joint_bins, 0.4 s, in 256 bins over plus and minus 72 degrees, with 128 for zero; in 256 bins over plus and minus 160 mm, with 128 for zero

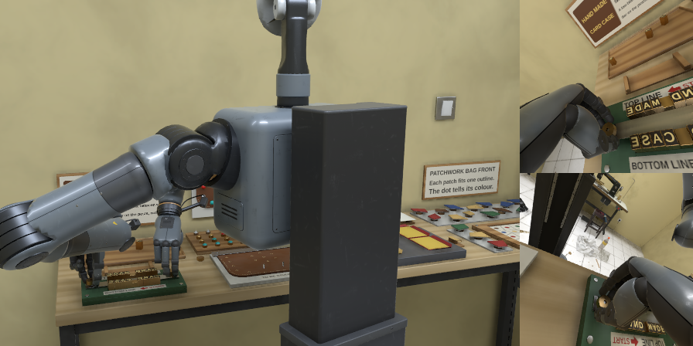R joints 67 24 -73 83 109 -76 -82, 442 82 45, -2 1 -100, -83 56 3, 22, tips 17 25 124, 25 62 125, 6 64 125, -13 40 66. L joints 7 71 -41 125 16 -57 72, 500 274 43, 3 0 -100, -99 -10 -3, 21, tips 17 -23 123, 25 -61 125, 6 -61 125, -13 -40 66. Torso joints 715. Base. Camera -795 635 578, 82 -54 -21, -55 -83 0

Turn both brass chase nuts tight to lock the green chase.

128 128 128 128 128 128 128 9 129 141 125 128 125 126 128 121 125 128 128 126 128 128 128 128 128 128 128 9 129 117 126 128 132 127 128 131 126 128 128 126 128 128 128 128
